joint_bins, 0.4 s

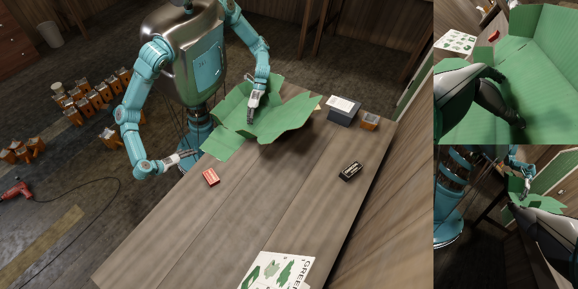R joints -18 34 31 85 95 -93 -105, 245 -409 756, 10 30 -95, 28 91 31, 30, tips 55 104 74, 27 144 97, 5 153 102. L joints 34 28 -54 112 48 -67 -15, 378 27 816, 1 -1 -100, -28 96 -1, 96, tips 15 12 123, 21 -106 124, 4 -105 125. Torso joints 310. Base. Camera 876 -799 1804, -43 45 -79, 79 60 -9

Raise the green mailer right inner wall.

128 111 113 151 116 144 142 79 128 128 128 128 128 128 128 128 128 128 128 128 128 128 128 128 234 128 128 128 128 128 128 128 127 128 128 128 128 128
